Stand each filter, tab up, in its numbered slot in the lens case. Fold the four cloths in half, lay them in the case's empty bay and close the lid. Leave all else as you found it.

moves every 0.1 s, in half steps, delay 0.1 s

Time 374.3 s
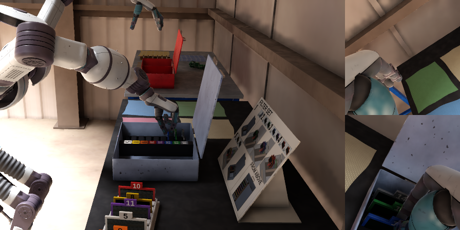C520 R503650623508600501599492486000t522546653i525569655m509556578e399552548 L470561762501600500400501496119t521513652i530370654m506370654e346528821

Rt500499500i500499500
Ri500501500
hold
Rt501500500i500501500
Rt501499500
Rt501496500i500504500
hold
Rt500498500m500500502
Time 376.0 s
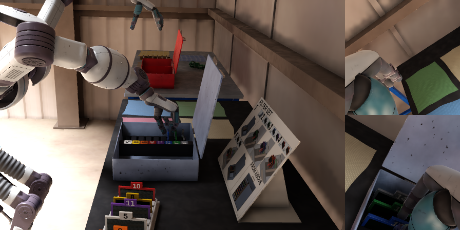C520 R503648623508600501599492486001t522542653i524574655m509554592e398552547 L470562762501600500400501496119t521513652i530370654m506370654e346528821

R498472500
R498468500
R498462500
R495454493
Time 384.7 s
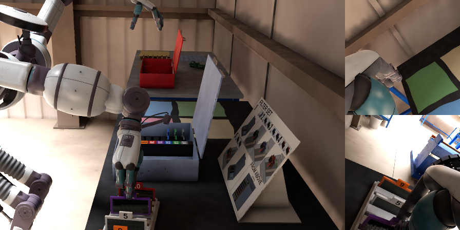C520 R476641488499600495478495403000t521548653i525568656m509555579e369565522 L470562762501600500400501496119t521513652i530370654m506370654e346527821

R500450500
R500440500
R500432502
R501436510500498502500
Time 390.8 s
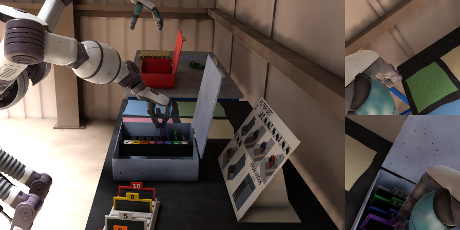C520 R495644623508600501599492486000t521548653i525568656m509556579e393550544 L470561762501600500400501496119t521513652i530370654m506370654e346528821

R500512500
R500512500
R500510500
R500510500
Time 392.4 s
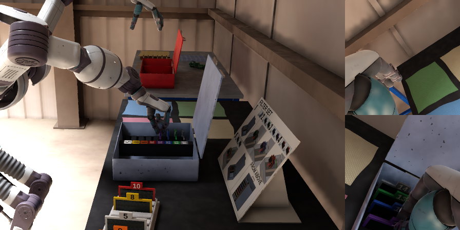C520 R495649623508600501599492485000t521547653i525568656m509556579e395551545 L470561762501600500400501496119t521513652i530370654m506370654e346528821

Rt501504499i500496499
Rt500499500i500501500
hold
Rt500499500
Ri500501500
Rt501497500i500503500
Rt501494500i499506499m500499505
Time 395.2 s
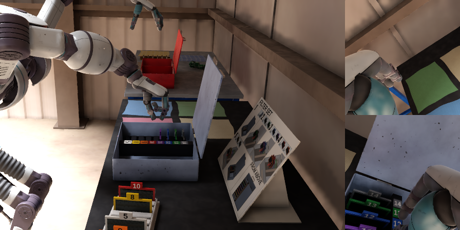C520 R492630611508600500595492471002t522542653i524575655m509554593e383546540 L470561762501600500400501496119t521513652i530370654m506370654e346528821

R489498422500534502500
R490498418500534500500e476510479
R492498418498532500500e478512479
R492498418498532502500e480510481
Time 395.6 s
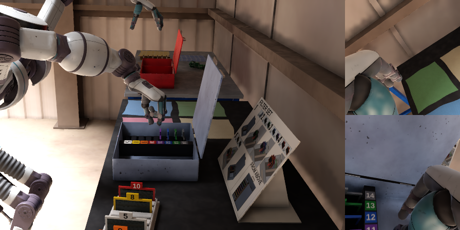C520 R489630593508600499585493447002t522542653i524575655m509554593e376548534 L470561762501600500400501496119t521513652i530370654m506370654e346528821

R492498418500534502500e480508485
R492498418500534502500e482508486
R490498418498534502500e482508486
R492498418498532502500
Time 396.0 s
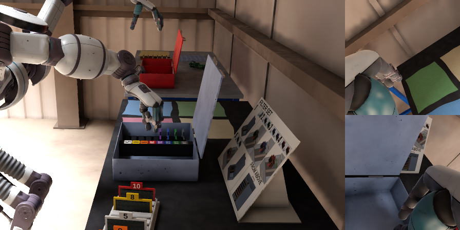C520 R487629576506600498570494429002t522542653i524575655m509554593e371550530 L470561762501600500400501496119t521513652i530370654m506370654e346527821

R492500418498532502500
R492498418500534502500
R492496418500534502500
R492498418498532502500e491510491
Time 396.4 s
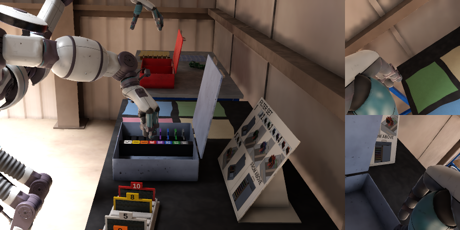C520 R484629558505600497551495414002t522542653i524575655m509554593e368552528 L470561762501600500400501496119t521513652i530370654m506370654e346528821

R492496418498532502500
R492498416500532502500
R492496416500534502500
R492498418498534502500
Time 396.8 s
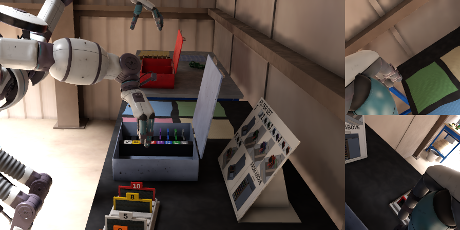C520 R482628541503600497530496405002t522542653i524575655m509554593e366554526 L470561762501600500400501496119t521513652i530370654m506370654e346528821

R492498418498532502500e500508496
R492498420498532502500e501512494
R491498422498532500500e504506498
R494500435498532500500e511498505
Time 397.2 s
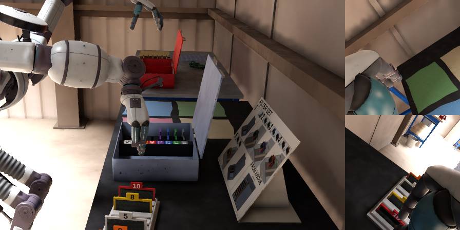C520 R480628527502600496510496401002t522542653i524575655m509554593e366556525 L470561762501600500400501496119t521513652i530370654m506370654e346528821

R496502449500530502500
R497510461500526502500
R496518465498520502500
R498526469498514500500
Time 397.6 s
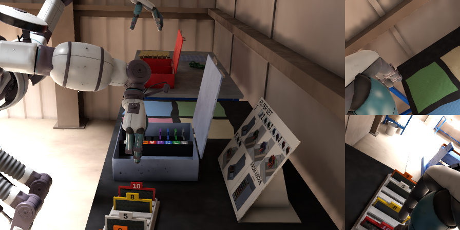C520 R479629515500600496488496401002t522542653i524575655m509554593e369556526 L470562762501600500400501496119t521513652i530370654m506370654e346528821

R497534475500510500500
R498542484500510500500
R499544490500510500500
R500540496500508500500
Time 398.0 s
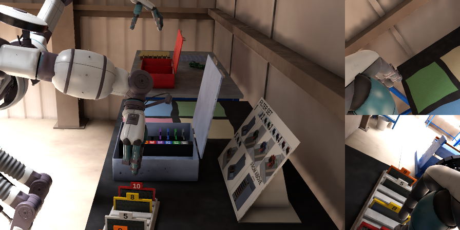C520 R478637511500600496481497402002t522542653i524575655m509554593e372558526 L470561762501600501400501496119t521513652i530370654m506370654e346527821

R500530500500506500500
R500516502
hold
hold
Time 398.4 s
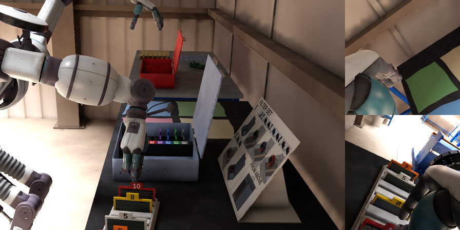C520 R478642512500600496478496402002t522542653i524575655m509554593e373559527 L470561762501600500400501496119t521513652i530370654m506370654e346527821

R500500500
R500504500
R500508500
R500510500500502500500e504508498
R500512498e504508498
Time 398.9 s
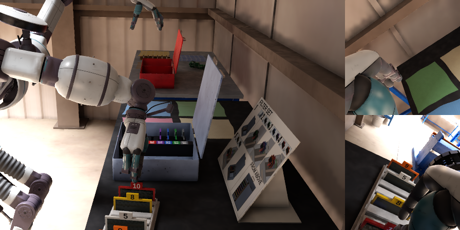C520 R478643512500600496478496403002t522542653i524575655m509554593e374560527 L470561762501600500400501496119t521513652i530370654m506370654e346528821

R500512498e504506498
R500510500e504502500
R498510502e504502500
R498510502498500502500e502504500
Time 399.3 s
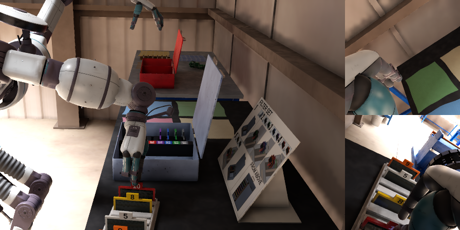C520 R478645511500600496477496403002t522542653i524575655m509554593e374561527 L470561762501600500400501496119t521513652i530370654m506370654e346528821

R500508500
R502510500
R500510500
R498510500
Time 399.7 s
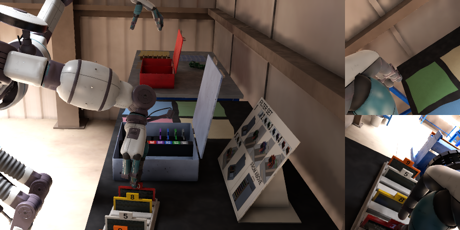C520 R478647511499600495477495403002t522542653i524575655m509554593e375561527 L470561762501600500400501496119t521513652i530370654m506370654e346528821

hold
R500502500
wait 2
Rt500502500
Rt500505500i501497500
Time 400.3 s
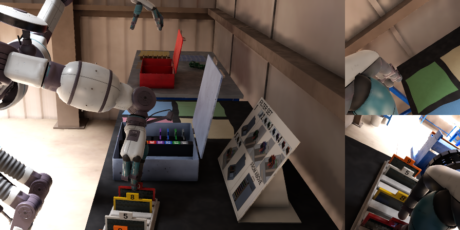C520 R478648511499600495477495403002t522542653i524575655m509554593e375562527 L470561762501600500400501496119t521513652i530370654m506370654e346528821

hold
Rt499504500i500497500
Rt500504500i500497500
Rt500504500i500496500
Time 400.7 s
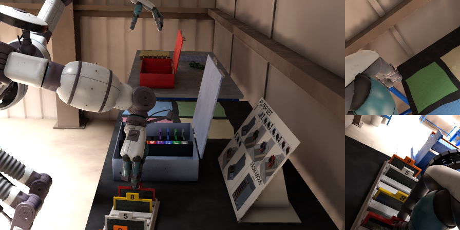C520 R478648511499600495477495403000t521547653i524572655m509554593e375562527 L470561762501600500400501496119t521513652i530370654m506370654e346528821

Rt500503499i500498499
Rt501509497i502492497m500500497
Rt502515494i503486494m500499496
Rt502516494i503484494m500499496
Rm500500496
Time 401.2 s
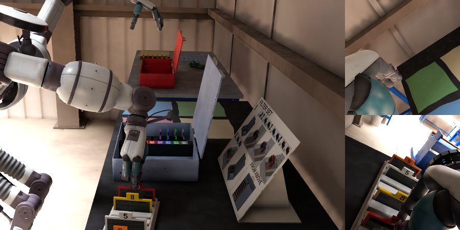C520 R478648511499600495477495403000t522549653i525570654m509554590e375562527 L470561762501600500400501496119t521513652i530370654m506370654e346528821

Rm500500496
Rm500500496
Rm500500496
hold
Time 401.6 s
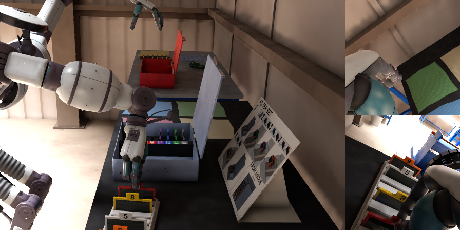C520 R478648511499600495477495403000t522550653i525570654m509554585e375562527 L470561762501600500400501496119t521513652i530370654m506370654e346528821

R500498500m500500496
R500490500
R500482500
R500478500m500501498
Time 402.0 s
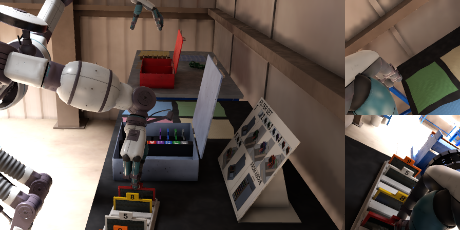C520 R478647511499600495477495403000t522550653i525570654m509554581e375561527 L470561762501600500400501496119t521513652i530370654m506370654e346528821

R500478500
R500478500
R500478500
R500474500
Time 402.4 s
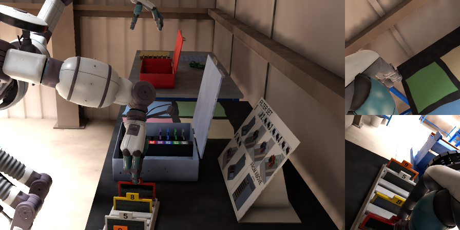C520 R478643511499600495477495403000t522550653i525570654m509555579e374560527 L470561762501600500400501496119t521513652i530370654m506370654e346528821

R500466500
R500452500
R500442500
R500434500e490484503
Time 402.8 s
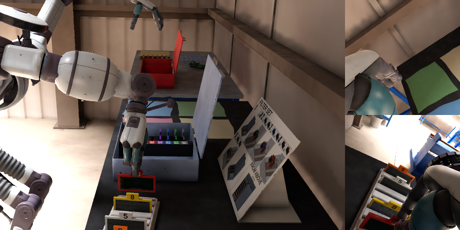C520 R478634511499600495477495403000t522550653i525570654m509555579e372556528 L470561762501600500400501496119t521513652i530370654m506370654e346528821

R502434504
R500444516500496500500
R502458532500490500500
R503474543498480500500
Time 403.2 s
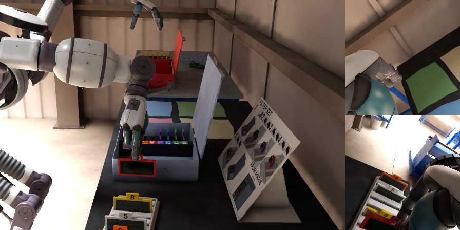C520 R478622514500600496479496402000t522550653i525570654m509555579e370552529 L470561762501600500400501496119t521513652i530370654m506370654e346528821

R502488549498472500500
R501498555500468500500
R502502563502468500500
R504500567500468498500e487504492
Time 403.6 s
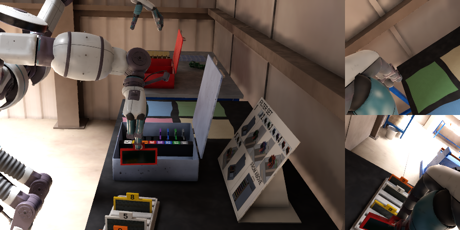C520 R479619524500600495499495400000t522550653i525570654m509555579e367551528 L470561762501600500400501496119t521513652i530370654m506370654e346528821

R504502569500468498500e489506493
R504500567500468500500e491504495
R504500565502468500500
R504502565502468498500
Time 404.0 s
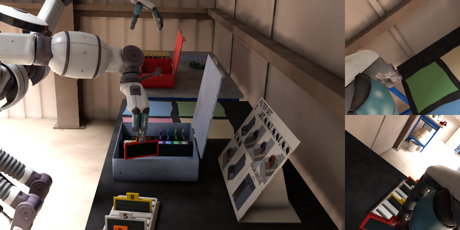C520 R480620538502600494522494403000t522550653i525570654m509555579e365551527 L470562762501600500400501496119t521513652i530370654m506370654e346528821

R504502567502468498500
R504502567500468498500
R504500567500468500500
R502500567502468500500
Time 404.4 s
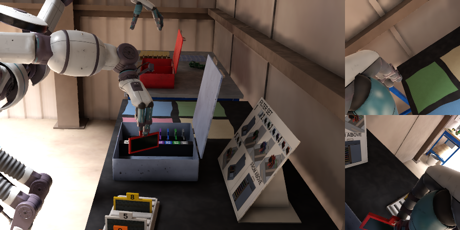C520 R481620552504600495544494410000t522550653i525570654m509555579e365550528 L470561762501600500400501496119t521513652i530370654m506370654e346528821

R502500567502468498500
R504502567502466498500e500506496
R504500565500466498500e502506496
R504500565500468498500e504504498
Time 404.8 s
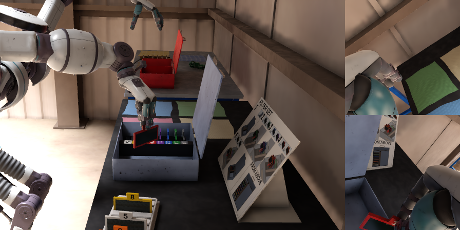C520 R483620566505600496564494423000t522550653i525570654m509555579e365550528 L470561762501600501400501496119t521513652i530370654m506370654e346527821

R504502567502468500500
R504502567502468500500
R504500565502468498500
R502500565502468498500t503515494m500501500
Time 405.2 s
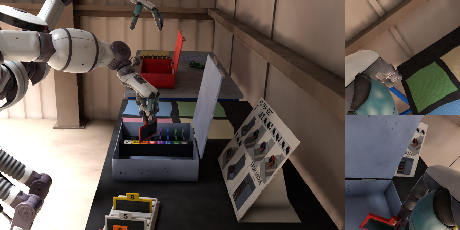C520 R484621580506600497580493440000t522550653i525570654m509555579e367549529 L470562762501600501400501496119t521513652i530370654m506370654e346527821

R503502561500466500500
R503502555500466500500
R504500549502468498500
R504502549502474498500
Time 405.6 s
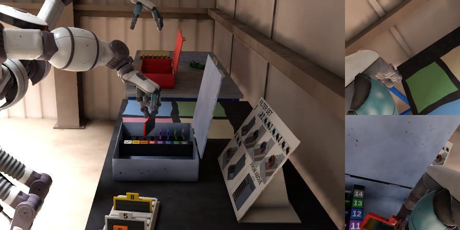C520 R485621593507600498592493461000t522550652i525570654m509556579e368549530 L470561762501600501400501496119t521513652i530370654m506370654e346527821

R504502553502480498500e517500508
R505504561502486500500
R504504567502488500500
R506504569500486500500
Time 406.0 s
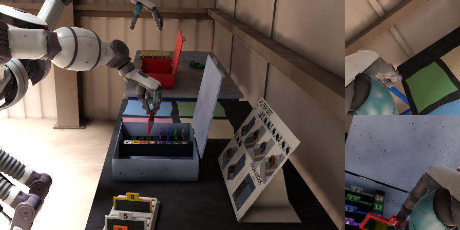C520 R486622605507600499596493474000t522550652i525570654m509556579e374546534 L470561762501600501400501496119t521513652i530370654m506370654e346527821

R504506567500486500500
R503512557502486500500
R502516547502488498500
R502522532502492498500
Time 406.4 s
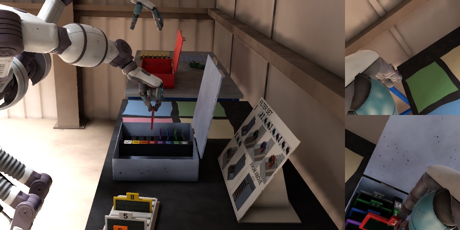C520 R487623617507600500598493482000t522550652i525570654m509556579e379543539 L470562762501600501400501496119t521513652i530370654m506370654e346527821

R502524520
R501528512e516512502
R499530506
R500532502
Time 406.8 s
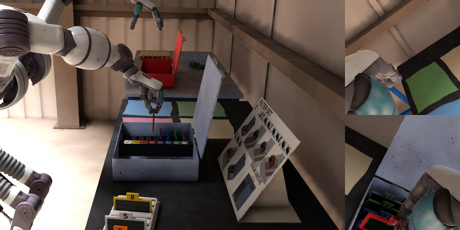C520 R487629622508600501599492486000t522550652i525570654m509556579e383545541 L470561762501600501400501496119t521513652i530370654m506370654e346527821

R500534500
R500532500
R500532500
R500530500
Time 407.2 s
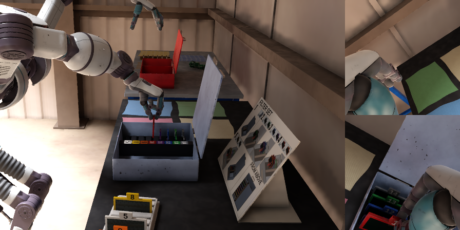C520 R487636622508600501599492486000t522550652i525570654m509556579e386547541 L470561762501600500400501496119t521513652i530370654m506370654e346527821

R500524500
R500512500
hold
hold
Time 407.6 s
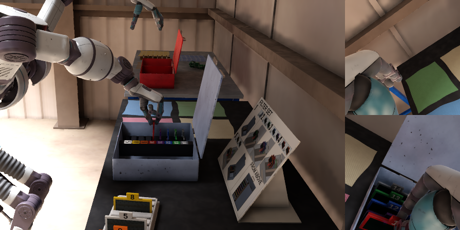C520 R487640622508600501599492486000t522550652i525570654m509556579e387548541 L470561762501600500400501496119t521513652i530370654m506370654e346527821

R500500500
R500504500
R498508500
R498510500
R498510498
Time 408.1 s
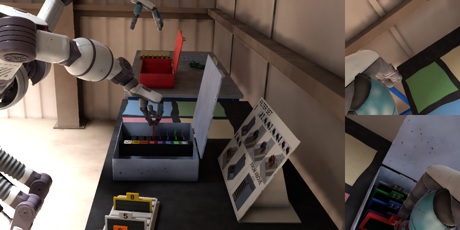C520 R487641622508600501599492486000t522550652i525570654m509556579e387548541 L470561762501600500400501496119t521513652i530370654m506370654e346527821

R498510498500498498500
R496512500
R498512500
R498510500t504515495
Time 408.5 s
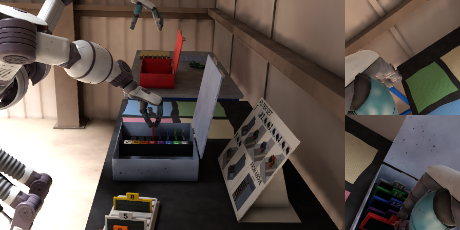C520 R487643622509600501599491487000t522550652i525570654m509556579e387549540 L470561762501600500400501496119t521513652i530370654m506370654e346527821

R500510500
R500510500
R500512500
R500512500
